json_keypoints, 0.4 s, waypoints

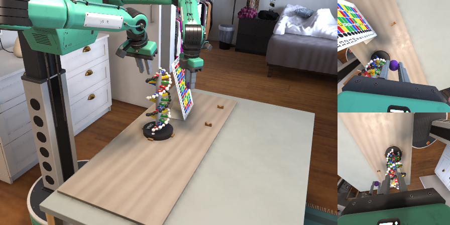R 514 -116 348, 1 37 -93, -100 1 0, 21. L 638 35 256, 1 0 -100, 79 -62 1, 25. Base. Camera 1040 -1094 770, -35 81 -48, 91 41 3
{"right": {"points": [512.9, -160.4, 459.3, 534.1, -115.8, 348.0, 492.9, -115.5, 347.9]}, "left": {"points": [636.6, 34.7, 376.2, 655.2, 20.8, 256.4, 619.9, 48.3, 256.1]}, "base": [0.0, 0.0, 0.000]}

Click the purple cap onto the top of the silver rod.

{"right": {"points": [513.5, -185.3, 459.2, 534.7, -141.2, 347.7, 493.5, -140.9, 347.5]}, "left": {"points": [588.7, 19.9, 455.9, 595.0, 11.4, 335.9, 583.0, 27.8, 335.9]}}
